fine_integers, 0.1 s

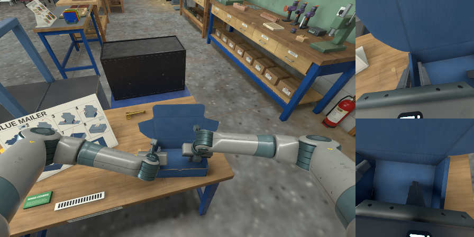R 569 -64 18, 26 14 -96, 1 -99 -14, 0. L 609 113 46, 75 3 -66, 1 -100 -3, 23. Base. Head 0 46. Camera 135 -1 768, 69 0 -72, 0 -100 0
56919,-6437,1809,-29712,64,-3919,0,60870,11279,4650,-28342,137,-12790,2332,0,0,0,12,8000

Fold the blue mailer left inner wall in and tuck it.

56963,-6553,1254,-29748,75,-3932,0,60777,12015,4573,-27124,550,-13833,1332,0,1,1,9,8000
